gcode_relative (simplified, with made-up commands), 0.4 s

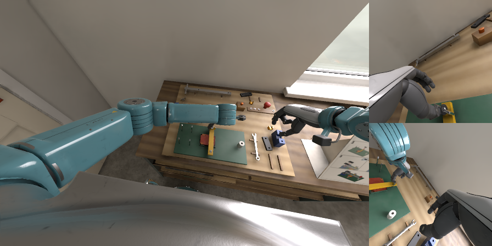R 410 -290 199, 0 0 -100, 94 35 0, 19, tips 15 23 124, 15 71 126, 7 43 74. L 489 -48 63, -1 0 -100, -90 -44 1, 42, tips 9 -15 124, 24 -72 125, 6 -72 125. Base. Camera 129 12 588, 53 9 -84, 17 -99 0

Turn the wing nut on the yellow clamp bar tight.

T1 G91 G1 X0.0 Y0.0 Z0.0 A0.0 B0.0 C0.0 S19.3
T2 G91 G1 X1.4 Y-22.5 Z0.3 A0.0 B0.0 C0.0 S32.0
T2 M100 (thumb) 4.5 -4.4 0.2
